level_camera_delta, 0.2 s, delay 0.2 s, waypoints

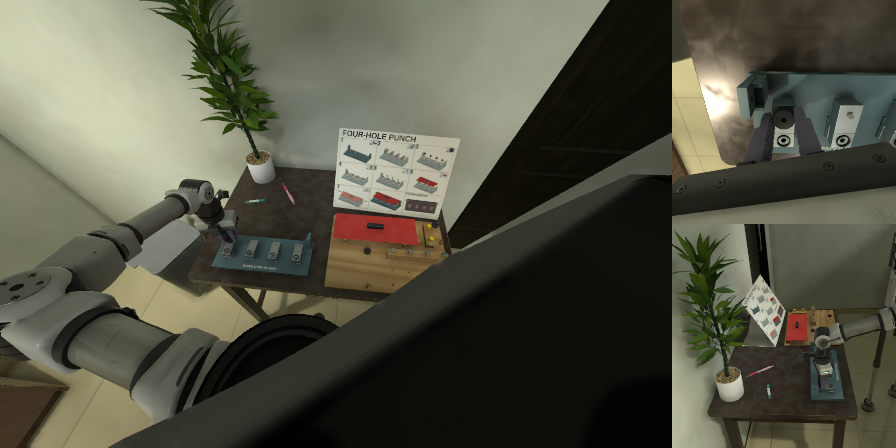R -367 646 424, 0 100 0, 99 0 13, 25. Camera 703, 0 80 60, 100 0 0

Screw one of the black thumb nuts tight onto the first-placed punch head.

R500500500500500501506
